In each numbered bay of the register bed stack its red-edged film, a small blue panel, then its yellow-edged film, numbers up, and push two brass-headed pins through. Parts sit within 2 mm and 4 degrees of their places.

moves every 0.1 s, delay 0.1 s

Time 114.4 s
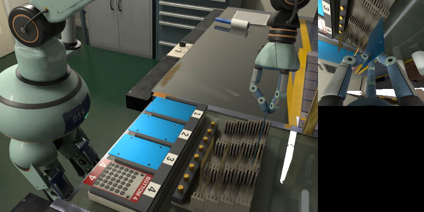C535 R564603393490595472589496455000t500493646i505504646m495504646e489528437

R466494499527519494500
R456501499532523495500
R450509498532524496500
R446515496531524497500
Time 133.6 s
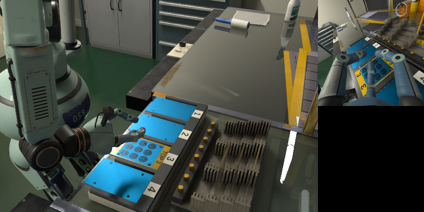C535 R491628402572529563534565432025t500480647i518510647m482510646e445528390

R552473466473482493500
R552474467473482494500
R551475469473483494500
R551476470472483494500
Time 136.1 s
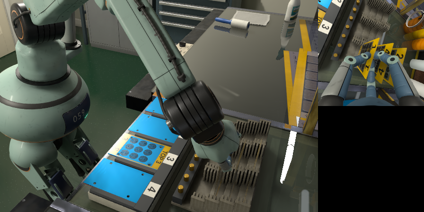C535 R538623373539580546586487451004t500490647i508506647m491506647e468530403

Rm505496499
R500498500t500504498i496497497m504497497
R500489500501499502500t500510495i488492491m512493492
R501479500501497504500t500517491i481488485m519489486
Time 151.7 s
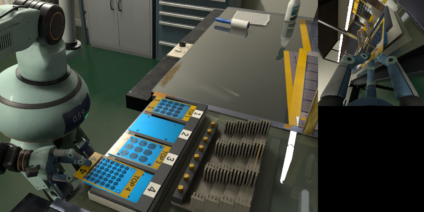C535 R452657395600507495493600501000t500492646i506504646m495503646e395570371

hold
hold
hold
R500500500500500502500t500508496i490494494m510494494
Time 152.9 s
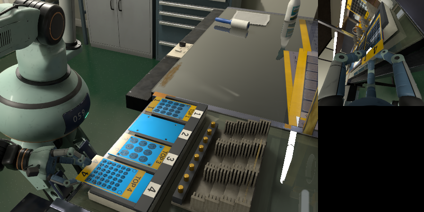C535 R449658396599514495486599500025t500478646i517510646m483510646e391567372

R483499508500500496500
R490493507500500496500m499500500
R499488506
R508491503500500499500
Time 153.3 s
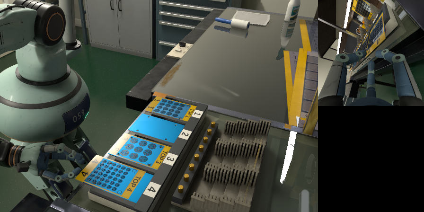C535 R445655399599509495491600500025t500479647i517510647m483510646e384568374

R514495499
R517498495
R517500493
R513500494
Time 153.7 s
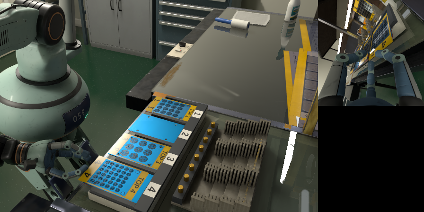C535 R452654398600509495491600500025t500479647i517510646m482510646e393567372

R508500497
R504500499
R501500499
hold
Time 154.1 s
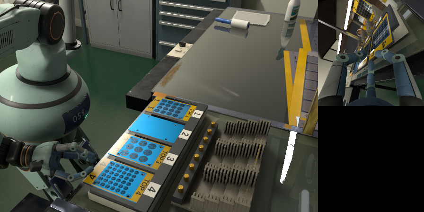C535 R454654397600508495492600500024t500479647i517510646m482510646e396567371

Ri502501501
R500499500
R496496502497498500500
R493490503494495499500
R498481500489489498500
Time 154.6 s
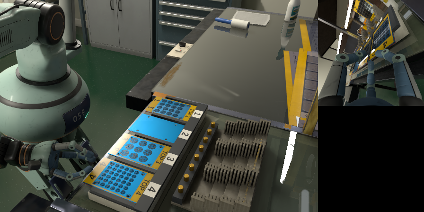C535 R452652397600508498492600496026t500479647i518511647m482510646e394565372

R508473495482484497500
R524468488478479497500i500499500
R538467482476476496500
R548468480475476495500
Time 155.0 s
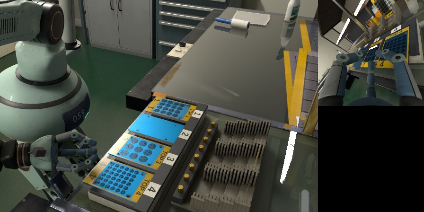C535 R464637393595508530505591460026t500479647i518510647m482510646e412548374

R551470479476478494500
R555471478477478494500
R557472479477479495500
R559473480477481495500
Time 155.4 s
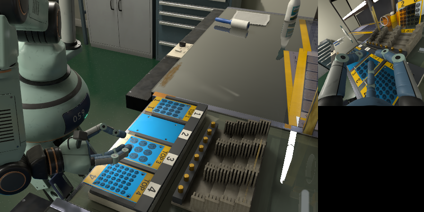C535 R485626385583515554526574438025t500479647i518510647m482510646e435536382

R560474480477482494500
R561474480477482494500
R561474480476483495500
R562474481475484495500
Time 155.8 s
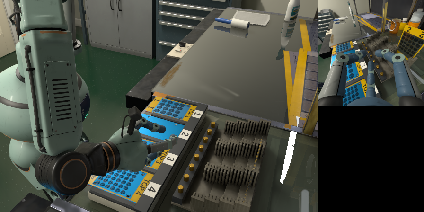C535 R511615377567531567551547428025t500479647i518510647m482510646e451531390

R562475483475484494500
R560478484475484494500
R557482485476486494500
R551488487477487494500
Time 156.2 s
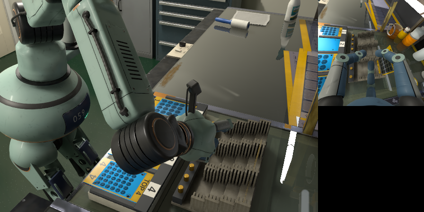C535 R536605371553552567572514432025t500479647i518510647m482510646e463535395

R542494489479488495500
R533500491482490497500
R524506493485491498500
R515508495489493498500
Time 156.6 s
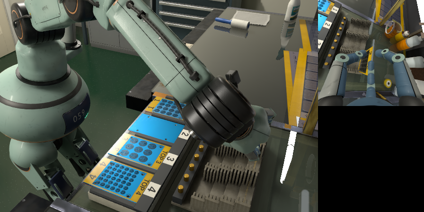C535 R551605367545567559583493445025t500479647i518510647m482510646e471544396

R509508496492495499500
R504505498496497499500
hold
hold
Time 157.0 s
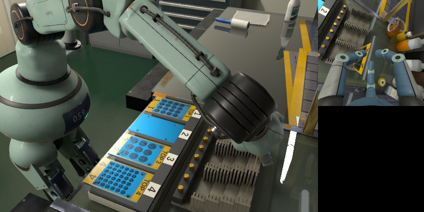C535 R554607366543571556586488450025t500479647i518510647m482510646e473548396

hold
hold
R500511500t500506500i495498500m504498500
R500522500500501501500
R501523500t500506500i495498500m504498500
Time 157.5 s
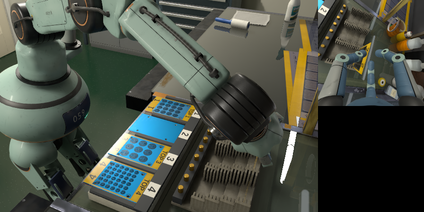C535 R554611366543571556585489449019t500483647i515509647m485509647e473549396

R500518500t500506500i495497500m504497500
R500512500t500506500i495497500m504497500
R500506500t500506500i495497500m504497500
R500503500t500506500i495497500m504498500
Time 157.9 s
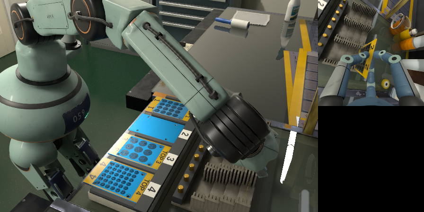C535 R554617366543571556585489449007t500490647i510506647m489506647e474551395

Rt500501499i494497499m505498500
Rt500500499i494496499m500500499
Rt500508496i491494494m507495495
R500500500t500515493i485490489m514491490
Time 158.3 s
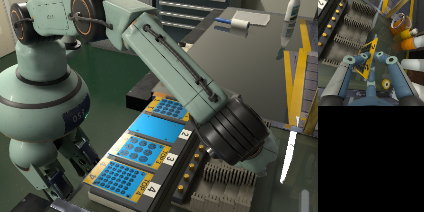C535 R554617366543571556585489449003t500490647i506505648m491506647e474552395

R500498500t500520489i480487483m520488485
R500489500m519488486
R499479500
R499470500t500517490i482487485m518488487
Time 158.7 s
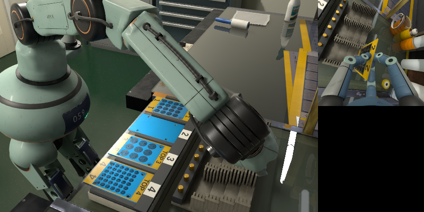C535 R554614366543571556585489449000t500493646i504505646m493505645e473549396

R498465501498499501500
R493470508492495506500
R488478516486491512500
R481485526481486518500
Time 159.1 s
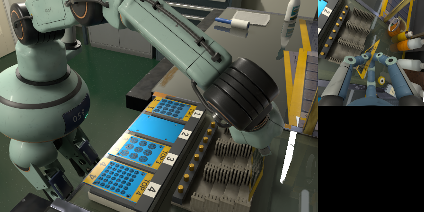C535 R551602368535578552588490454000t500493646i504505646m493505645e473539401

R476493534479483522500
R473501539479481524500
R471508542480480525500
R471514543480479524500
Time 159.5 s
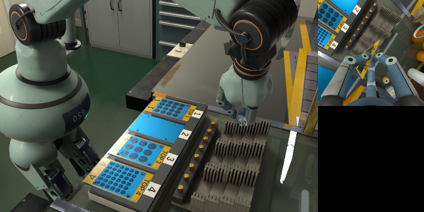C535 R539600382497596529597510478000t500493646i504505646m493505645e475523419

R470517544481478523500
R470519544482478523500
R470521543483477522500
R468524544483476522500
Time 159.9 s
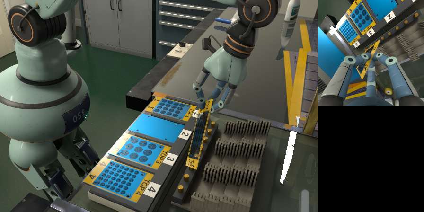C535 R525608399460592495592540502000t500493646i504505646m493505645e478516437

R467524543484476521500
R467525543484476519500
R466526543484475519500
R465526542485474518500
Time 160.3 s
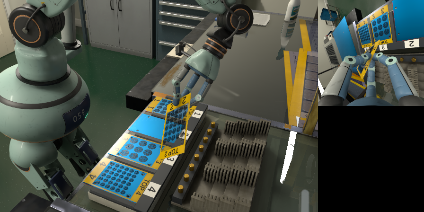C535 R510618417445571456571567519000t500493646i504505646m493505645e483516453

R466525539486474516500
R465525538486473516500
R464526537485471516500
R465525534486471514500
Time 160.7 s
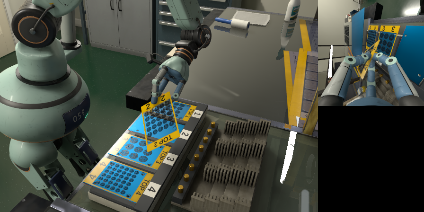C535 R494629435459540418538589525000t500493646i504505646m493505645e489524474

R464526532486469514500
R467525528487469513500
R472524524488470512500
R477523518489472510500
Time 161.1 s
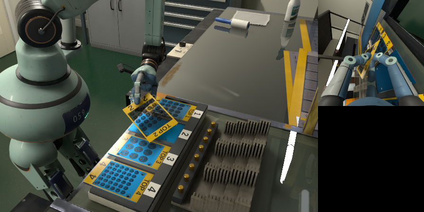C535 R482640447498517401509598516000t500493646i504505646m493505645e491543503

R483520512491476509500
R488517507492480508500
R493515504493483506500
R496511502495487505500
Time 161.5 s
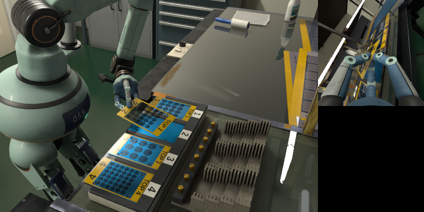C535 R477647451529505404494600504000t500493646i504505646m493505645e485562521

R498508501497491504500
hold
R500502500500499500500
hold
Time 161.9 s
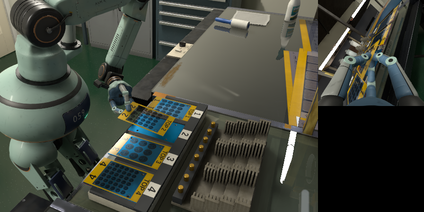C535 R477649452536504407490600500000t500493646i504505646m493505645e484567524

hold
R502507498499500500500i483487486
R504515497499500499500
R504515497501500498500
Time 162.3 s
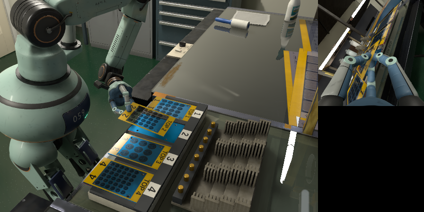C535 R478652451536503407491600500000t500493646i504505646m493505645e485571524

R503511498505501497500
R503509498506501496500
R503508499506500496500
R502505499504500498500
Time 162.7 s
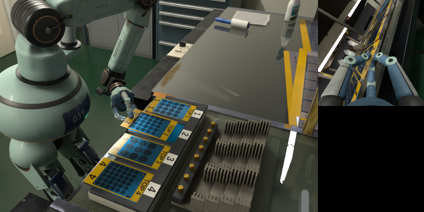C535 R479657450536507407496600506000t500493646i504505646m494505645e487572522

hold
hold
R500500500502500501500t500513492i487490490m514491491
R500500500504500502500t500505498i495496497m505497497
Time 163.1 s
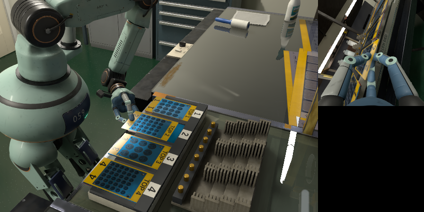C535 R480658450536509407497600508000t500493646i505505646m494505645e487571521

R500500500504500502500t500499500i501500500m499500500
R500500500503500501500t500497500i502501500m497501500
Rt500495500i504502500m496502500
R498501501t500487499i511505499m491504500
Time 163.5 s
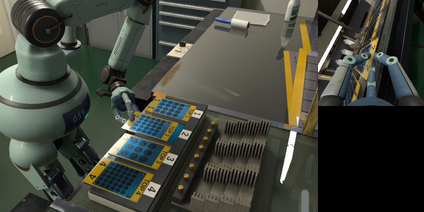C535 R480658450536514408495599513004t500490647i507507646m492507645e487569521

R491500504500502500500i512505500m489505501
R484500508499505500500t500492500i509503500m493503501
R480500510498507499500t500498500i504501501m497501501
R480499509497507499500
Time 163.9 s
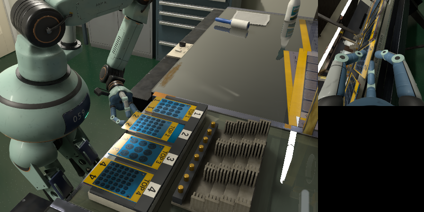C535 R475658452531514406495599513026t500479646i517511646m482511646e483569526

R487494504496505499500t500501500
R495490498497502499500
R504492493499498499500
R511496491500495500500
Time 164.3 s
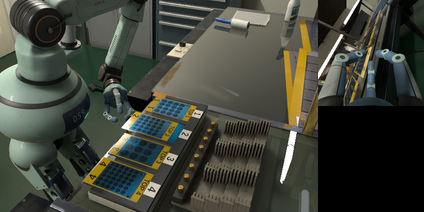C535 R471655453528509404498600509025t500480646i518511647m482511646e481569527

R514499491500494500500
R515499492499494500500
R512500494499496500500
R507500497500498500500
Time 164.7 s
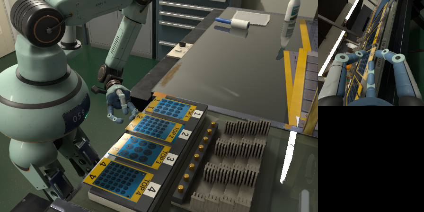C535 R476654450534508406497600508025t500480646i518511647m483511646e486570523

R504500499
R501500499500499500500m498500501
hold
Rm496499501
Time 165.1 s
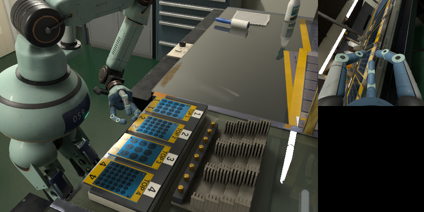C535 R477654449536509407497600508024t500480646i518511647m484511646e486570522

R500500500t500498500i501500500m495500501
R495496502502502499500m494500501
R490491504504506497500m494500501
R490484501508512494500m498501500
